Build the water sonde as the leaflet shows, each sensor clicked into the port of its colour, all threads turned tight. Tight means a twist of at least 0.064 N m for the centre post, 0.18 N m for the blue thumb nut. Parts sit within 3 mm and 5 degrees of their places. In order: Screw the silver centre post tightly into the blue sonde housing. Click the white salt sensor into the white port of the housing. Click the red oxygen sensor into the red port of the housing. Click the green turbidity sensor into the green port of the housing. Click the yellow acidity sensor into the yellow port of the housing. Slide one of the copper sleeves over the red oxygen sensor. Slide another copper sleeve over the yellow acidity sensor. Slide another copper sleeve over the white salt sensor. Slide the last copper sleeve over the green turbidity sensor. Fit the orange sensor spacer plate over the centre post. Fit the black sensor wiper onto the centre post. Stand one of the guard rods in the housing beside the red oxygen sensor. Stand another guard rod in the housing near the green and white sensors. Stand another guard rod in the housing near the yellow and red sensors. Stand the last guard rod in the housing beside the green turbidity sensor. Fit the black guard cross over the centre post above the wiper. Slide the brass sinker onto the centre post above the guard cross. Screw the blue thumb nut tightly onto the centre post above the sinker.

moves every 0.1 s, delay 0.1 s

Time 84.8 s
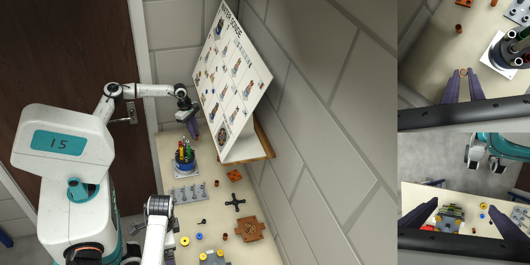C546 R477753358500600500475500597128e469698284 L497792521525594478432501426020e406723523

L479461470499526501500e495487498
L481460471499525501500
L482461470499523500500
L483463469500519500500
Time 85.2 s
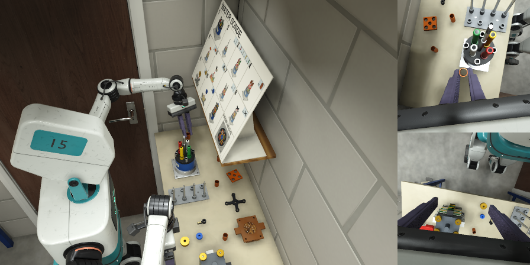C546 R477753358500600500475500597128e468699284 L488775508515594470410500456020e403719522

L485470469500512501500
L487480472
L492494481
L496505491
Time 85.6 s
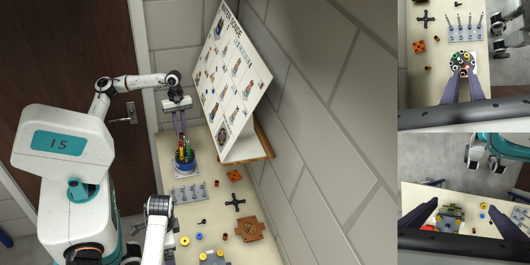C546 R477753358500600500475500597128e468699284 L482764496510594468405500470020e402716522

L499506497
L500503499
hold
hold
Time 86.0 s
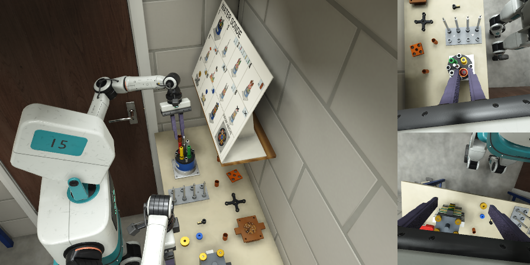C546 R477753358500600500475500597128e468699284 L482766494510594468405500470020e401717522

L500502501
L500505501
L500509500
L500512500
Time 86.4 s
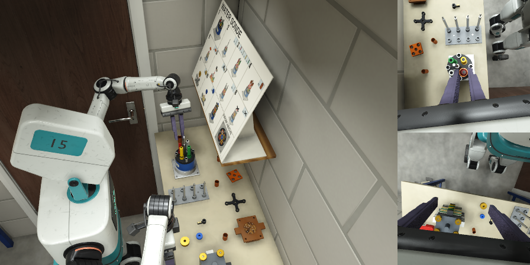C546 R477753358500600500475500597128e468699284 L481768495510594468405500470020e401718522

L500519500e497502501
L500525500
L500527500
L500526500
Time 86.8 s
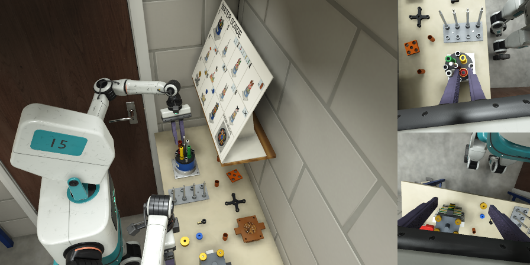C546 R477753358500600500475500597128e468698284 L481778495510594468405500470020e400720523

L500518500
L500510500
L500504500
hold
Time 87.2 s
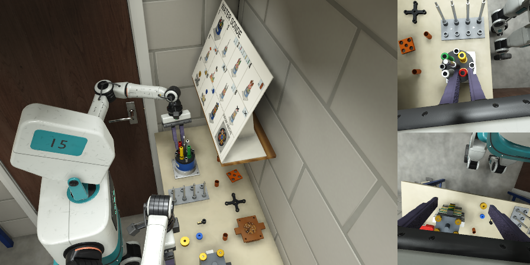C546 R477753358500600500475500597128e468698284 L482783495510594468405500470020e400722524

hold
L500500500500501500510
L500500500500501500507
L500500500500500500500
hold
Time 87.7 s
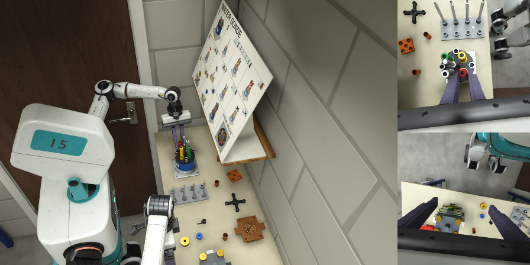C546 R477753358500600500475500597128e468698284 L482783495510594468404500471028e400722524

hold
hold
L500493500
L500480500
L501465500
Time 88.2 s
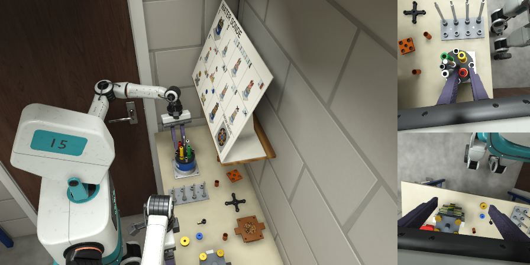C546 R477753358500600500475500597128e468698284 L481781495510594468404500470027e400721523

L501454500
L501450500503503501500e510479493
L502450501507507502500e517471488
L504459497509509502500
